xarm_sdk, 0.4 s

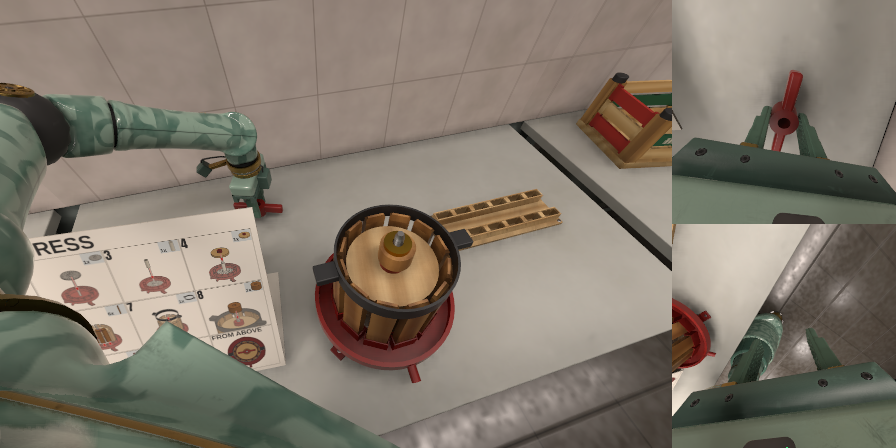R 368 -328 1105, 0 0 -100, -1 -100 0, 60. L 469 412 885, 0 0 -100, 93 36 0, 35. Base. Head 25 52. Camera 113 33 1434, 56 26 -79, 43 -90 0
right.set_servo_cartesian([367.9, -328.4, 1104.7, -179.9, 0.1, -0.5])
right.set_gripper_position(462)
left.set_servo_cartesian([469.0, 412.1, 885.0, 179.8, 0.1, 111.0])
left.set_gripper_position(274)
base.move(0.0, 0.0, 0.0)
head.move(25.4, 51.9)

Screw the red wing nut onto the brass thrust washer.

right.set_servo_cartesian([367.4, -328.8, 1104.7, -179.9, 0.0, -0.5])
left.set_servo_cartesian([471.1, 361.4, 968.9, 179.7, -0.2, 85.7])
left.set_gripper_position(196)
head.move(25.3, 51.9)
